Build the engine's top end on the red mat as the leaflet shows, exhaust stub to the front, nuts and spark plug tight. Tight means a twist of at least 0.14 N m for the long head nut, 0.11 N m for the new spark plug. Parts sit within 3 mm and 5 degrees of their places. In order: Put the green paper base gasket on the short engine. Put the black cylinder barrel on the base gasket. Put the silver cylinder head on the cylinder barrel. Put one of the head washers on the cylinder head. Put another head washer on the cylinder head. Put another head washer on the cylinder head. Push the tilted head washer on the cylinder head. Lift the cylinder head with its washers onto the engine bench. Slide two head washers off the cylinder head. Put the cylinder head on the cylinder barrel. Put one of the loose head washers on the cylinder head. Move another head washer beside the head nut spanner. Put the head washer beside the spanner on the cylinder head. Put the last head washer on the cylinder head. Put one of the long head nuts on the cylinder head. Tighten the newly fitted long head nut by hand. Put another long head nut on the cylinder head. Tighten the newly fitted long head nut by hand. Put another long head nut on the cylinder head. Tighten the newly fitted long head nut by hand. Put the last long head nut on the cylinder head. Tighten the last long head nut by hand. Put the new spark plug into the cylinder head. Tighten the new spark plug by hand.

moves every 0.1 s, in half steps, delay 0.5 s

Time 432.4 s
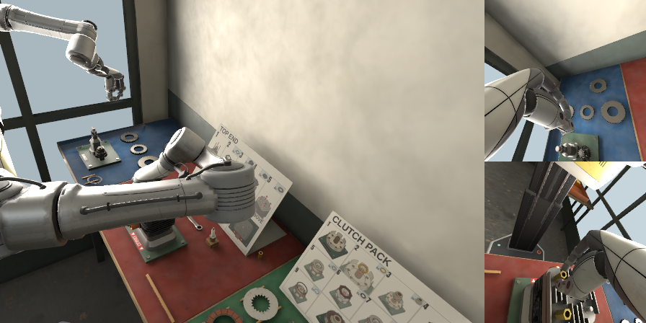C535 R451677438500600501406500467009t516534634i516568635m507549568r489546561e505602375 L398646542500600500460500408000t519456622i520443624m507453574r489455565e301578520

R499498497498390495500m500500502e451466572
R500498496499390497500m500500502
R500498496499392497500e456446549
R502498496500392496500m500500502e456432540 Lt501497499
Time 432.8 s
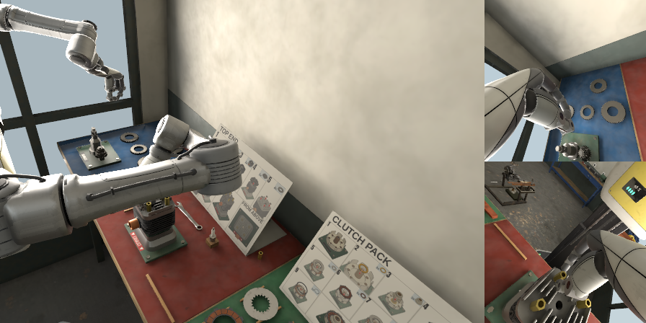C535 R451678437499600501456500410008t516533634i517568635m507548576r489544569e497601392 L398646542500600500460500408000t519456622i520443624m507453574r489455565e301578520

R502498496502390496500m500499501 Li500503498
R499498497501390498500m500499501e475446514
R500498496501390498500
R502498496501392498500 Li500502499
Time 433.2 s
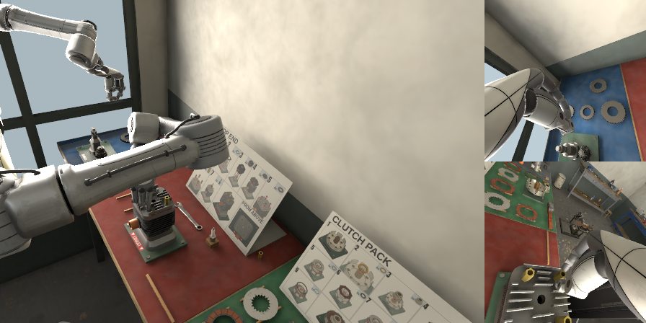C535 R450677437499600500532500405008t516533635i517568635m507548579r489543571e489593403 L398646542500600500460500408000t519456622i520443624m507453574r489455565e301578520

R502498496501392498500 Lt500498499
R501498498500392500500e517468464
R499496497500392500500
R502498496502392501500
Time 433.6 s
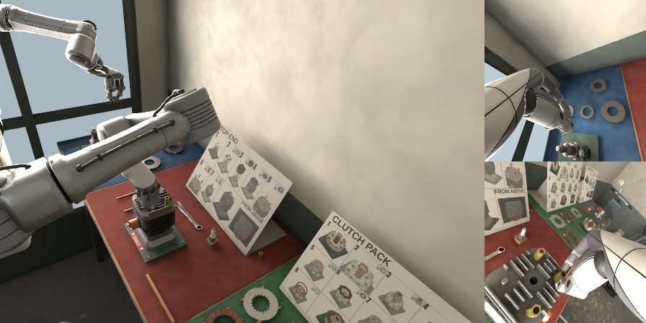C535 R451678437500600500590500455008t516533635i517568635m507547580r489543571e483581407 L397646542500600500460500408000t519455622i520443624m507453574r489455565e301578520

R502498496502392501500
R500496496502392501500e531458415
R499496497502396501500
R499496497502430501500
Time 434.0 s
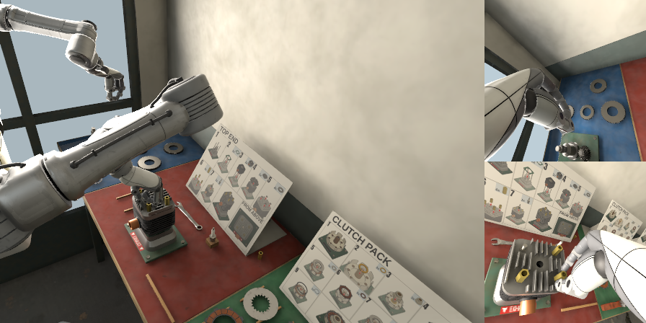C535 R451678437500600499598500522008t516533635i517568635m507547580r489543571e485576403 L398646542500600500460500408000t519455622i520442624m507453574r489455565e301578520

hold
R499498497501496503500
R499498497501500503500
hold
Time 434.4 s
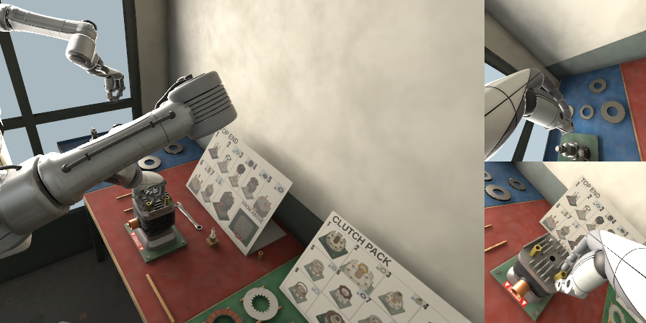C535 R451678437501600499546500589008t516533635i517568635m507547580r489543571e492566384 L398646542500600500460500408000t519455622i520442624m507453574r489455565e301578520

Rt500502500
Rt501506500i500497501
R499500497500502500500
Rt501505500i500495500
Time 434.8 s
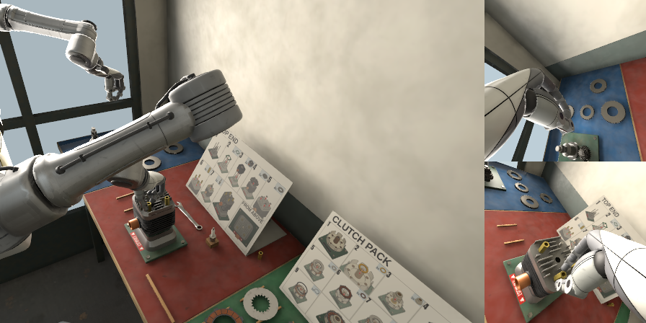C535 R451677437500600499535500594008t516533635i517568635m507547580r489543571e493564381 L398646542500600500460500408000t519455622i520442624m507453574r489455565e301578520

R499500497500506500500t500500499i501493500
R499498497500524500500i501493500
R499498497500546500500t501507498i501494498e489518539
R497500496501572498500t502515496i502489495m500500497r500500497
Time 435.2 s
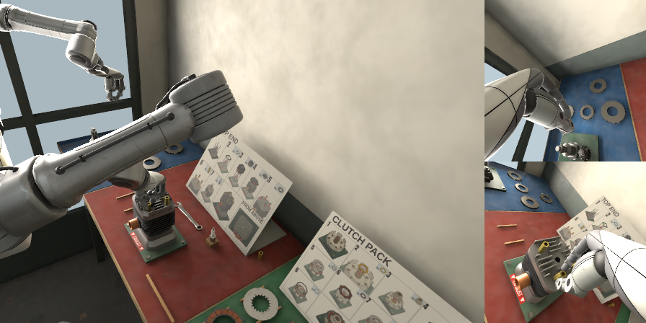C535 R451677437500600500535500594004t516537635i517567636m507547580r489543571e493564380 L398646542500600500460500408000t519455622i520442624m507453574r489455565e301578520

R497500496501594498500t503521493i503483492e475540579
R497500496501606498500t502520493m500500496r500500497
R499500497501610498500t502518494m500500497r500500497 Lt500499499
R498500499498610499500t502518494m500500497r500500497e472546562
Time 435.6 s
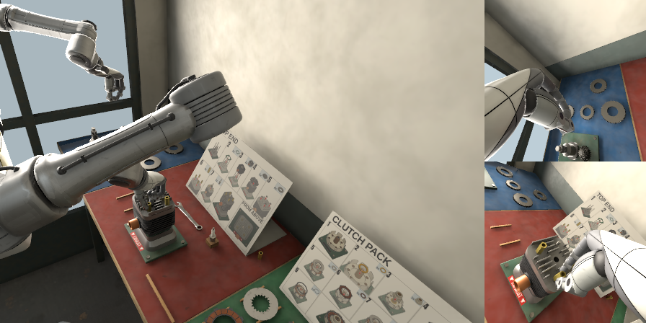C535 R451677437500600500546501589002t516537634i517563637m507547580r489543571e493565382 L398646542500600500460500408000t519455622i520442624m507453574r489455565e301578520

R498500499498608499500t502518494m500500497r500500497
R499500497499608497500t502518494m500500497r500501497
R499500497501610498500t502518494m500500497r500501497
R499500497500610500500t502518494m500500497r500501497e503542511
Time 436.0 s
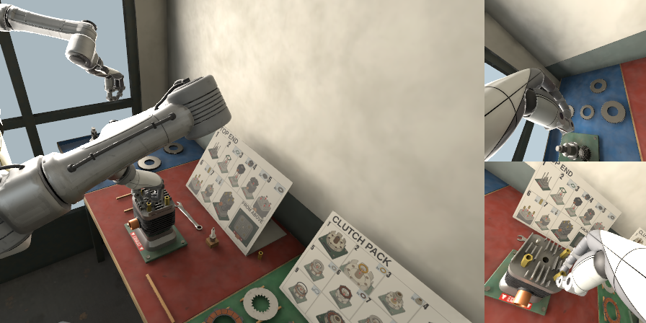C535 R451677437500600501595500532000t517539634i518563636m507547576r489543567e488575399 L397646542500600500460500408000t519456622i520442624m507453574r489455565e301578520

R501500498500608500500e498520508
R501500498500608500500t502518494m500500497r500501498e505516498 Lt500498500
R501498498500608500500
R501500498500610500500
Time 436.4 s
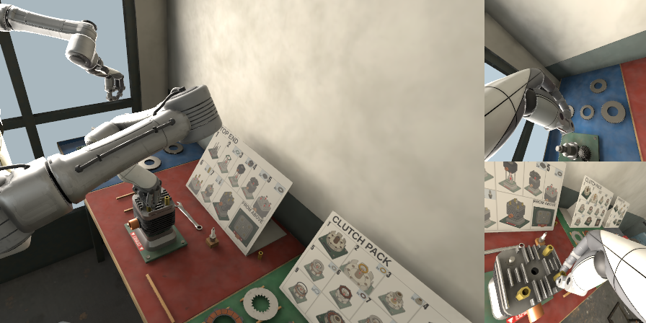C535 R451677437501600500590500456000t517539634i518563636m507547572r489544563e485585406 L397646542500600500460500408000t519456622i520443624m507453574r489455565e301578520

R501500498500610500500t502518494m500501499r500501500
R502500496502610501500
R500500496502610501500
R500500496502608501500
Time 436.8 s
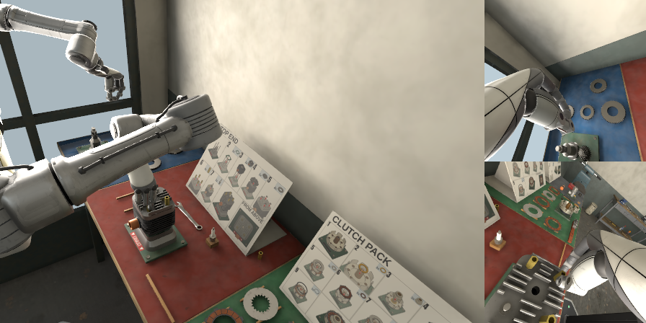C535 R450677437501600500542500409000t517539634i518563636m507547569r489545561e485587407 L397646542500600500460500408000t519456622i520443624m507453574r489455565e301578520

R502500496502608501500
R502500496502610501500
R500500496502610501500
R500498496502610501500
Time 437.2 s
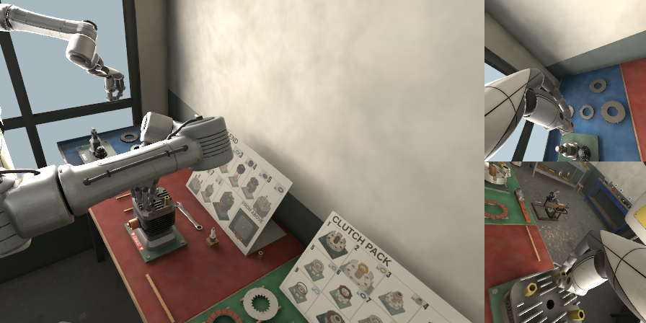C535 R451678438501600499466500406000t517539634i518563636m507548568r489546560e493595398 L398646542500600500460500408000t519456622i520443624m507453574r489455565e301578520

R500500496502610501500
R500500496504610502500 Lt500498499
R500500496504610502500
R500500496504610502500
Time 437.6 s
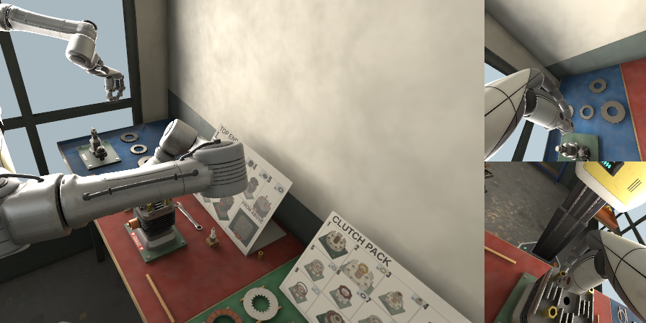C535 R451678438502600499406501465000t517539634i518563635m507548568r489546560e504599378 L398646542500600500460500408000t519456622i520443624m507453574r489455565e301578520

R498500495502606501500
R498498495504570502500
R497498496504528502500
R497500496502506501500
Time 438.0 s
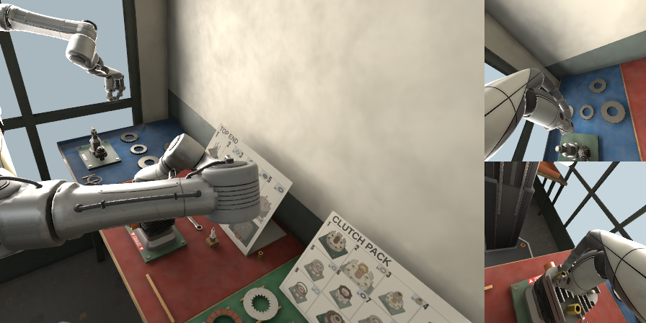C535 R451678438501600498409502541000t517539634i518563635m507548568r489546560e508594360 L398646542500600500460500408000t519456622i520443624m507453574r489455565e301578520

hold
hold
Rt503515495i501487495
R497500496500494500500t501506498i500495498
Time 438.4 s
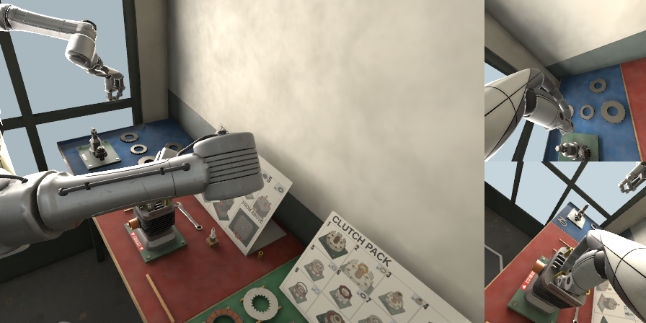C535 R451678438500600499440501580000t517539634i518563635m507548568r489546560e505579359 L397646542500600500460500408000t519456622i520443624m507453574r489455565e301578520

R497500496500474500500t500499500i501500500
R499500497500452500500i501501500
R499500497500424500500 Lt500498499
R499500497500404500500t500500499i500501500
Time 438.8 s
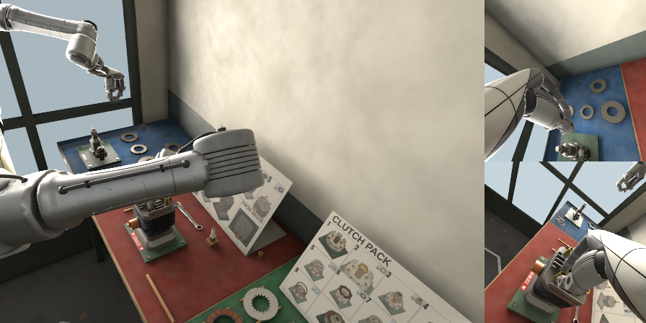C535 R451678438500600500441500580000t517539635i518563635m507548568r489546560e504578359 L398646542500600500460500408000t519456622i520443624m507453574r489455565e301578520

R498498499501394503500t500498500i500502500
R497498501499390502500t499496500i499503500
R497498501500390500500t499496500
R498498499500390500500i500501500m500500502r500499502e469504603
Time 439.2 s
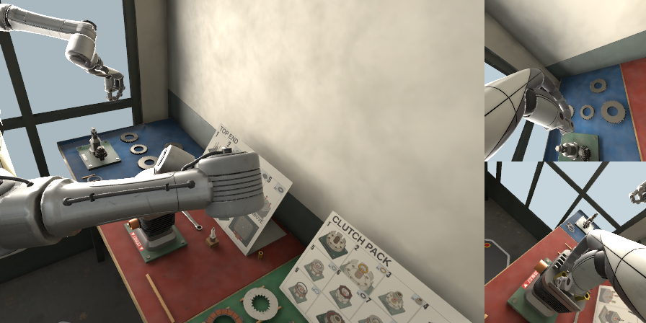C535 R451678437501600499418501557003t516537635i518565636m507548568r489546560e508591357 L398646542500600500460500408000t519456622i520443624m507453574r489455565e301578520

R499498497498390499500t500499500i500499500m500498504r500498505
R497498496499390497500i499499500m500499508r500499506
R499498497499392497500t500501500i499500500m500500505r500499506
R499500497499392497500m500500503r500499506
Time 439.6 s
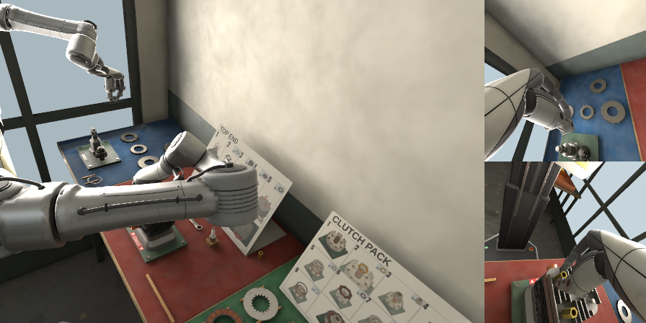C535 R451678437500600500400500494007t516534635i517568636m507548568r489546560e507600366 L398646542500600500460500408000t519456622i520443624m507453574r489455565e301578520

R499498497499390497500m500500502
R500498496499390497500m500501504
R500498496499390497500e458466555
R500498496499390497500m500500502
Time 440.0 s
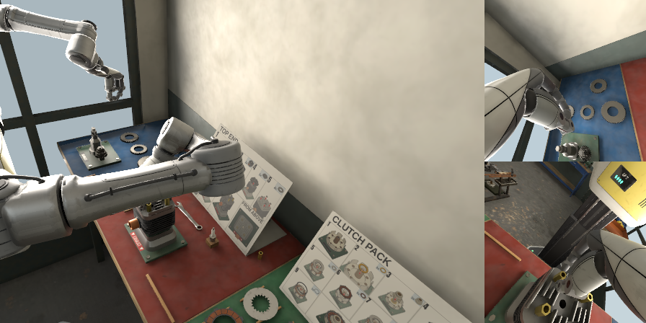C535 R450678438499600501433500425008t516532635i517568636m507547574r489545566e500600386 L398646542500600500460500408000t519456622i520443624m507453574r489455565e301578520

R500498496500390496500m499500502
R500498496501392498500
R501498498501392498500m500500501e477452513
R501498498501390498500
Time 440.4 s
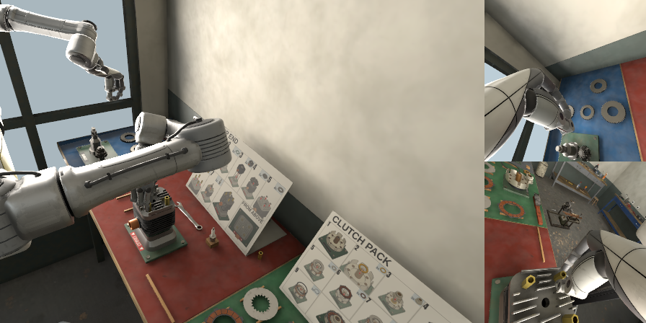C535 R451678437499600500505500400008t516533634i517568636m507547578r489544571e492596400 L398646542500600500460500408000t519456622i520443624m507453574r489455565e301578520

R499498497501390498500
R500496496500392500500
R502496496500392500500
R502498496502392501500e518454453
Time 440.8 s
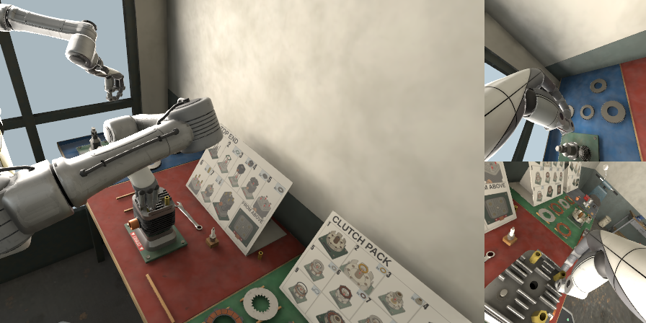C535 R451678437499600500574500432008t516533634i517568636m506548580r489544571e486589406 L397646542500600500460500408000t519456622i520443624m507453574r489455565e301578520

R502498496502392501500
R500498496502392501500
R499496497502392501500e532458413
R499496497502400501500
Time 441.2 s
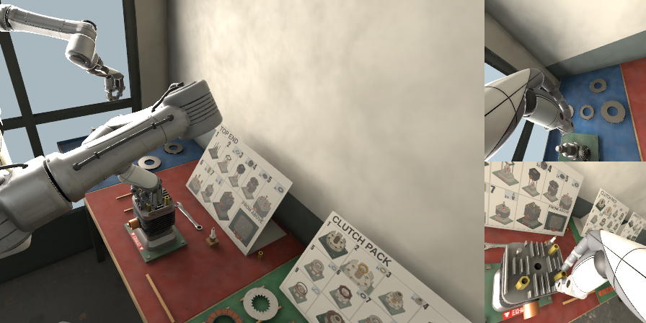C535 R451678437500600499599500514008t516533634i517568636m507547580r489544571e486577402 L397646542500600500460500408000t519456622i520443624m507453574r489455565e301578520

R500496496502434501500
hold
hold
hold
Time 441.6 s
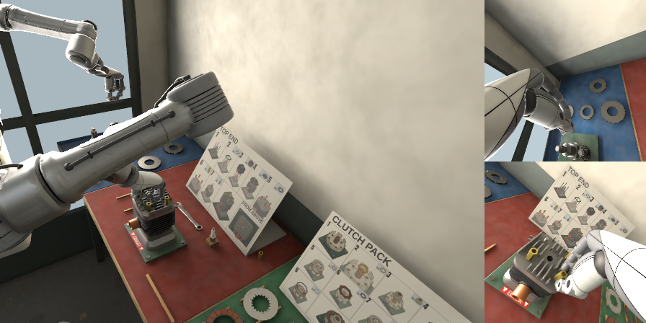C535 R451678437500600499568500574008t516533634i517568636m507547580r489544571e490570392 L398646542500600500460500408000t519456622i520443624m507453574r489455565e301578520

Rt500502500i500497500
Rt501505500i501494500
R500500496500502500500t501505500i501494500
R499500497500508500500t501505500i501494500
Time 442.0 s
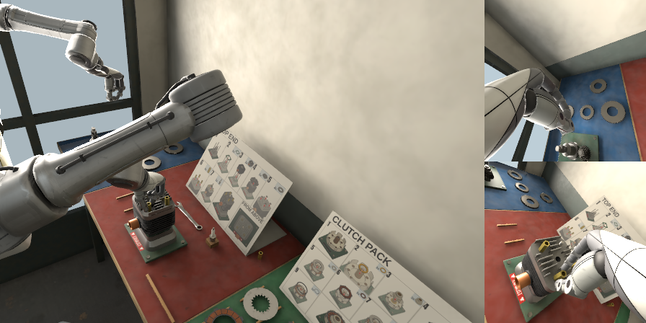C535 R451678437501600500535500594008t516533634i517568636m507547580r489544571e493564381 L398646542500600500460500408000t519456622i520443624m507453574r489455565e301578520

R499498497500526500500i500499499
R499498497500548500500t501506498i501492497m500500499e491520538
R499500497500576500500t501513496i502486495m500500496r500500497e480530564
R496500498500600500500t502517493i503481493
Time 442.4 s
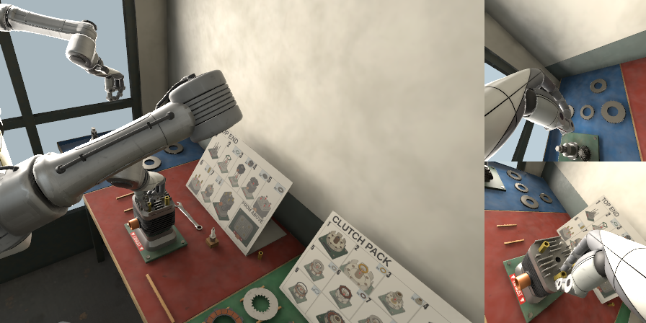C535 R451678437500600500536500593003t516537635i517564636m507547580r489544571e493565381 L398646542500600500460500408000t519456622i520443624m507453574r489455565e301578520

R496500498501610498500t502518494m500500497r500500497
R497500496501612498500t502518494m500500497r500500497e468548574
R496500498499612497500t502518494m500500497r500500497
R496500498498612499500t502518494m500500497r500500497
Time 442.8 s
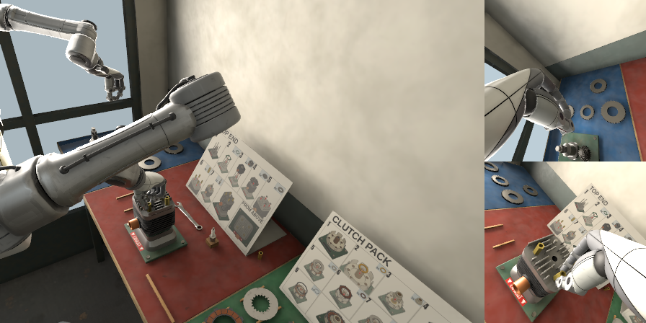C535 R451678437499600500564501577001t516538635i517563636m507548579r489544570e491568388 L398646542500600500460500408000t519456622i520443624m507453574r489455565e301578520

R498500499500612500500t502518494m500500497r500501497
R498500499500614500500t502517494m500500497r500501497
R498500499498614499500t502517494m500500497r500501497e498528512
R498500499500612500500t502517494m500500497r500501498e500514504
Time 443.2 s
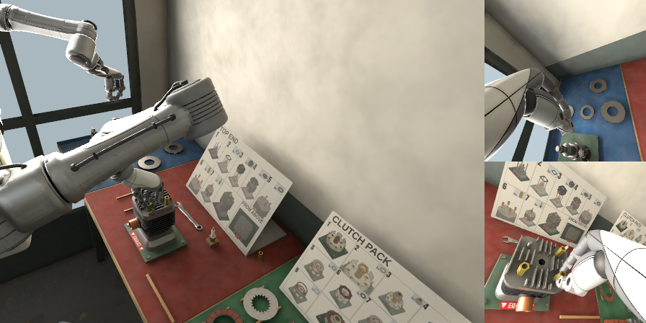C535 R451678437500600501600500508000t517538634i518562636m507548574r489544566e486578403 L398646542500600500460500408000t519456622i520443624m507453574r489455565e301578520

R498498499501612498500t502517494m500501497r500501498
R501498498500612500500t502517494r500501499 Lt500497500
R501500498502612501500t502517494r500501499
R501500498502612501500t502517494e540534453
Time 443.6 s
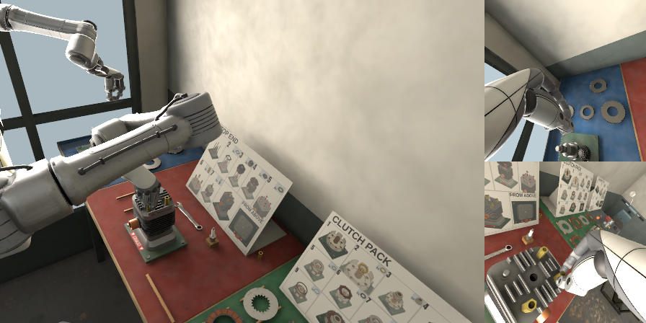C535 R451678437500600500575500434000t517538634i518562636m507548571r489545562e485587407 L398646542500600500460500408000t519456622i520443624m507453574r489455565e301578520

R501500498502614501500t502517494
R501500498502612501500t502517494e549538428
R501500498502612501500t502517494 Lt500498499
R501500498502612501500t502517494
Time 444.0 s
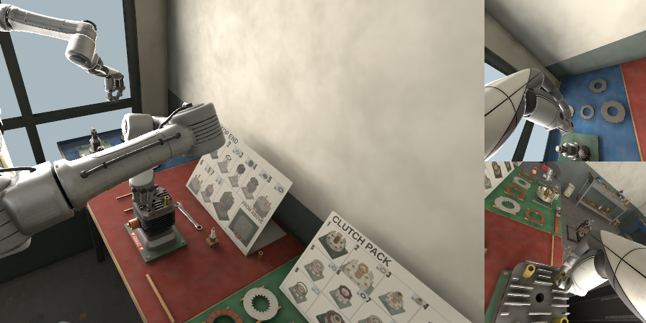C535 R450678437501600500505499400001t517539634i518562636m507549568r489546560e490593402 L398646542500600500460500408000t519455622i520442624m507453574r489455565e301578520

R502500496502614501500t502517494
R502498496502614501500t502517494
R500498496502614501500t502517494
R500500496504606502500t502518494e520480409
